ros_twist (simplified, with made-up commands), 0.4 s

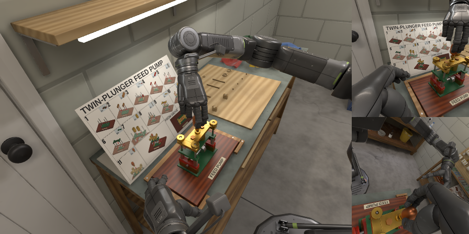R 520 -82 202, -1 4 -100, -42 91 4, 20, tips 14 30 124, 24 63 125, 6 66 125, -10 43 56, -22 42 51. L 519 139 152, -13 -60 -79, -89 43 -18, 96, tips 15 12 123, 21 -106 124, 4 -106 125, -13 -107 122, -28 -104 102. Base. Camera 426 362 610, 26 -71 -65, -96 -28 -8

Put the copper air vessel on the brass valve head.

right_twist: {linear: {x: 0.002, y: 0.011, z: -0.009}, angular: {x: -0.09, y: 0.00, z: -0.48}}
right_gripper: {position: 0.005}
right_thumb: {thumb_x: 0.000, thumb_y: 0.000, thumb_z: 0.002}
right_index: {index_x: 0.000, index_y: 0.000, index_z: 0.000}
right_middle: {middle_x: 0.000, middle_y: 0.000, middle_z: 0.000}
right_ring: {ring_x: 0.000, ring_y: 0.000, ring_z: 0.000}
right_little: {little_x: 0.000, little_y: 0.000, little_z: 0.000}
left_twist: {linear: {x: 0.000, y: 0.000, z: 0.000}, angular: {x: 0.00, y: 0.00, z: 0.00}}
left_gripper: {position: 0.096}
left_thumb: {thumb_x: 0.000, thumb_y: 0.000, thumb_z: 0.000}
left_index: {index_x: 0.000, index_y: 0.000, index_z: 0.000}
left_middle: {middle_x: 0.000, middle_y: 0.000, middle_z: 0.000}
left_ring: {ring_x: 0.000, ring_y: 0.000, ring_z: 0.000}
left_little: {little_x: 0.000, little_y: 0.000, little_z: 0.000}
cmd_vel: {linear: {x: 0.000, y: 0.000}, angular: {z: 0.000}}
